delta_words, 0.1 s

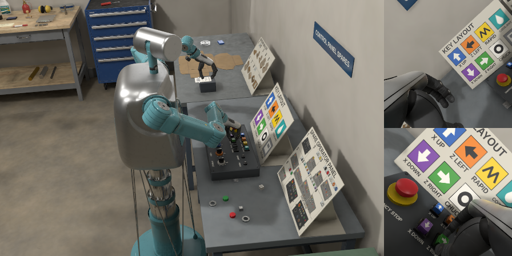R 148 1228 1855, 0 100 0, 100 0 7, 7, tips 15 32 124, 15 62 125, 7 45 63. L 28 987 2132, 0 100 0, -100 0 -8, 38, tips 15 -20 124, 24 -73 126, 6 -74 125. Base. Camera 1304, -3 53 85, 100 6 0

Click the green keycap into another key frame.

R up 8 tipaway 0 open 2t500498500i500502500m500500500 L right 0 open 1t500500500i500500500m500499500 B500500500
